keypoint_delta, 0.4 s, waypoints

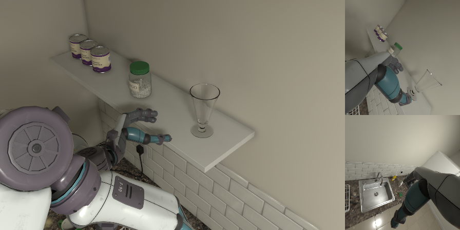R -36 462 285, 0 100 0, 100 0 -2, 119, tips 21 -14 152, 30 130 154, 6 130 155. L -38 641 799, 88 24 40, 40 4 -91, 85, tips 21 -5 153, 30 -111 155, 6 -111 154. Camera 2274, 0 60 80, 100 -1 0

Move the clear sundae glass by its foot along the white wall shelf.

done
